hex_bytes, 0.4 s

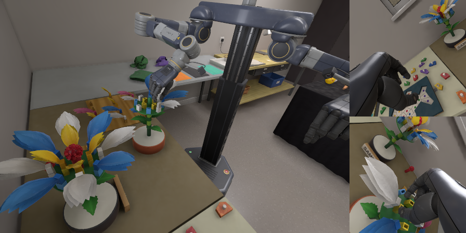R -37 342 618, -23 97 11, -66 -7 -75, 10, tips 15 29 125, 15 64 126, 6 43 74, -10 40 66, -22 40 59. L 376 260 324, -30 94 -17, 82 35 46, 19, tips 15 -23 125, 15 -71 126, 7 -44 75, -10 -40 66, -21 -39 59. Base. Camera 625, 5 57 82, 100 -9 0

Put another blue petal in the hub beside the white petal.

7D580976C7FA8017E4DC67FE7E68007FB834800800800800800800800800800800800800800800800800CE2800800800800800800800800800800800800800800800800800800
